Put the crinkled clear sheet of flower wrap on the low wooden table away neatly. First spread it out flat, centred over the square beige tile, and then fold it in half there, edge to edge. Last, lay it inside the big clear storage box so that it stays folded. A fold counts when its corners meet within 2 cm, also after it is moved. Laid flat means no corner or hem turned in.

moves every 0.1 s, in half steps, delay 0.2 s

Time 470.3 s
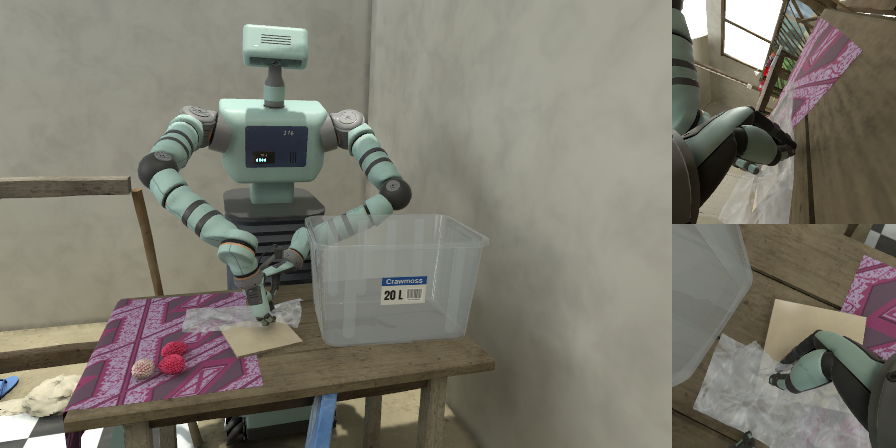C514 R465618498523564573511573432000t513532605i514548606m505536562e396536516 L458622525493588453577535554000t512461603i518457606m504459605e544556566

Rt500507499i501492498
Rt500506498
Rt501511497i502488496m500500499
Rt501516495i502484494m500500497
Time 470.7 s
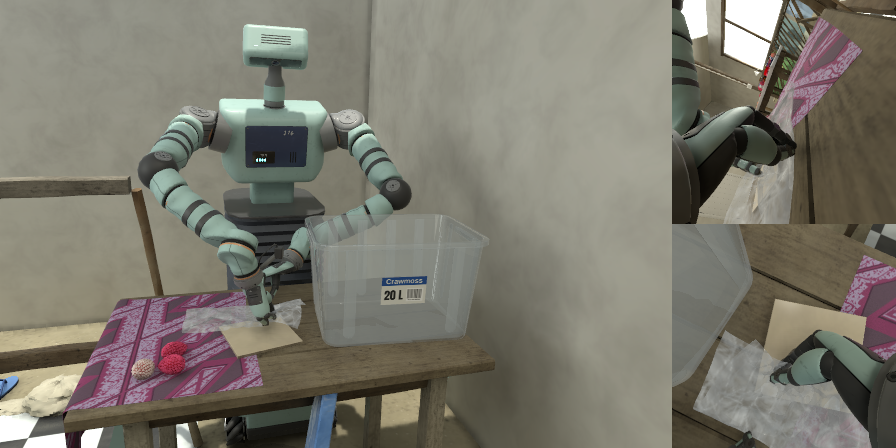C514 R465618498523564573511573432000t513535606i514546606m505536562e396536516 L458622525493588453577535554000t512461603i518457606m504459605e544556566

Ri502484494
Rm500500497
Rm500500497
hold
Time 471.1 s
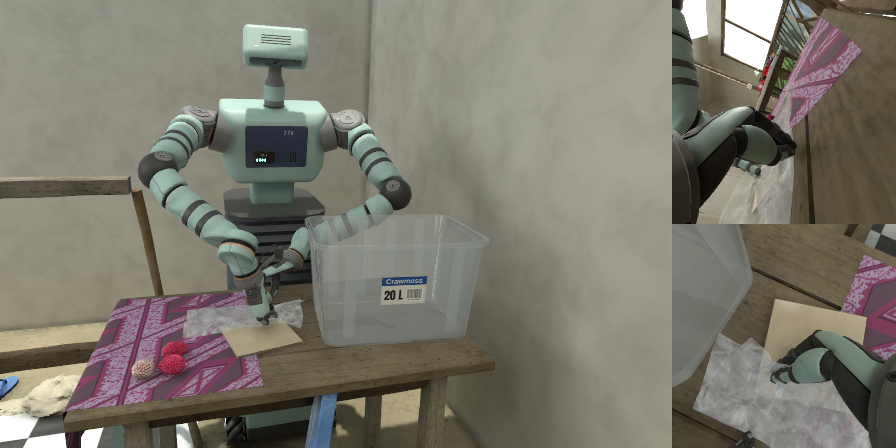C514 R465618498523564573511573432000t512536606i518542605m505537560e396536516 L458622525493588453577535554000t512461603i518457606m504460604e544556566

Rt505516495m500500497
hold
Rm500500497
hold
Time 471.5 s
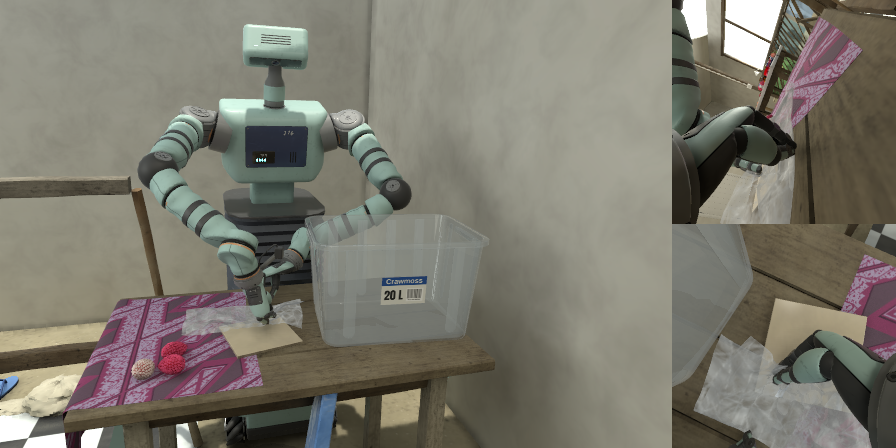C514 R465618498523564573511573433000t508535605i515542605m505537557e396536516 L458622525493588453577535553000t512461603i518457606m504460604e544556566

Rm500500498 L498498501
Rm500500498
hold
hold
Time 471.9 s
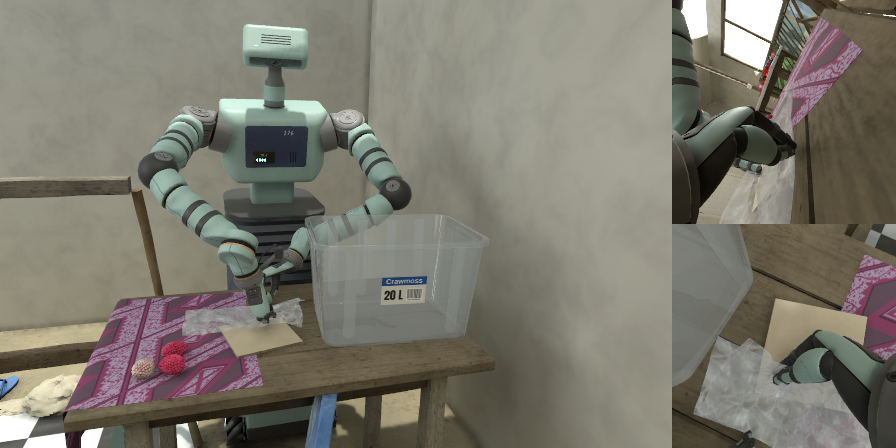C514 R465618498523564573511573433000t508535605i515542605m505537554e396536516 L458622525493588453577535553000t512461603i518457606m504460604e543556566

hold
hold
hold
hold
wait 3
